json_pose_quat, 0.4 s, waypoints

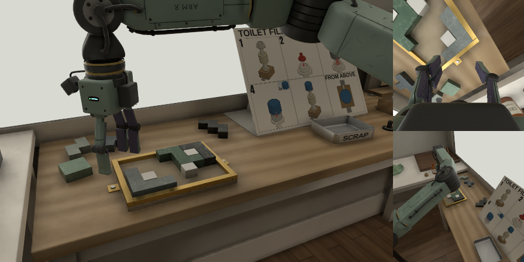R 597 442 81, 0 -1 -100, -79 62 -1, 72. Base. Camera 94 480 344, 85 -33 -41, -36 -93 0
{"arm": {"position": [0.597, 0.442, 0.081], "rotation": [0.002, 0.438, -0.899, 0.004], "gripper": 0.072}, "base": [0.000, 0.000, 0.000]}

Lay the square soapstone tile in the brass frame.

{"arm": {"position": [0.594, 0.446, 0.081], "rotation": [0.001, 0.436, -0.900, 0.002]}}
